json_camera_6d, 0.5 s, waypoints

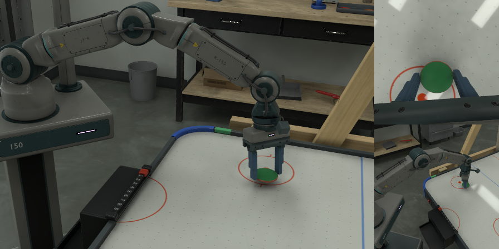R 203 121 1235, 5 95 30, -92 16 -36, 62. Camera 1595, 2 -89 -45
{"arm": {"position": [0.203, 0.121, 1.235], "rotation": [0.392, 0.255, -0.884, -0.919, 0.157, -0.362], "gripper": 0.062}}

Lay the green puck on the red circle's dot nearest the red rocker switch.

{"arm": {"position": [0.216, 0.103, 1.298], "rotation": [0.391, 0.255, -0.884, -0.919, 0.157, -0.361], "gripper": 0.059}}
